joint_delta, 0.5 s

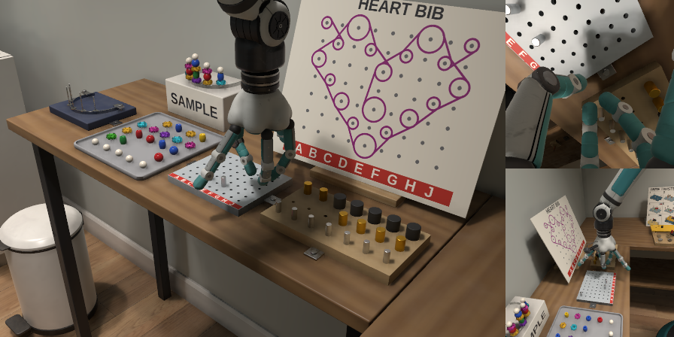R joints 2 50 95 0 36 86, 623 -23 864, 0 0 -100, 2 -100 0, 21, tips 0 -19 146, 112 -36 130, 11 15 147, -11 15 147, -108 -35 134. Torso joints 756. Base. Camera 53 -538 1280, 64 60 -47, 68 -73 -1

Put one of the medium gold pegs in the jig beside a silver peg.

R612537423495537418501t500500500i500500500m500500500r500500500l495499495 B500500500
